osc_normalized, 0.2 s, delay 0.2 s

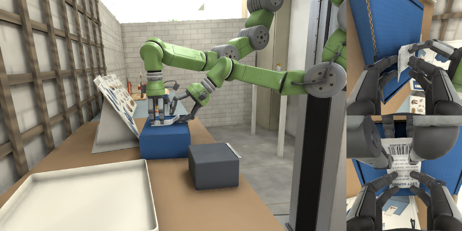R 559 21 900, 1 0 -100, -1 100 0, 25, tips 18 -21 147, 18 20 147, -18 21 147, -18 -21 146. L 488 17 914, 77 0 -64, 64 1 77, 21, tips 18 18 146, 18 -19 147, -18 -22 146, -18 18 147. Base. Camera 486 837 1112, 1 -97 -24, -100 0 -5

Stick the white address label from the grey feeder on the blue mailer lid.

[0.002, -0.001, -0.002, 0.000, 0.000, 0.000, 0.48, 0.000, 0.000, 0.000, 0.000, 0.007, -0.005, 0.000, 0.000, 0.000, 0.000, 0.000, 0.000, -0.057, 0.002, 0.001, 0.000, 0.000, 0.000, 0.69, 0.000, 0.000, 0.000, 0.000, 0.000, 0.000, 0.000, 0.007, 0.001, 0.000, 0.000, 0.000, 0.000, 0.000, 0.000]
